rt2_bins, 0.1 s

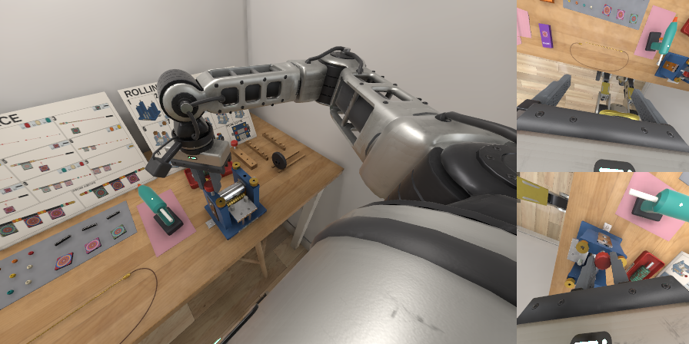R 376 -132 155, 0 0 -100, 80 60 0, 26. L 342 207 351, 0 0 -100, 0 -100 0, 110. Base. Head -40 46. Camera 102 -52 470, 53 -45 -72, -64 -77 0

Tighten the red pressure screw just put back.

0 128 128 128 128 128 87 254 128 128 128 128 128 128 0 128 128 128 128 128
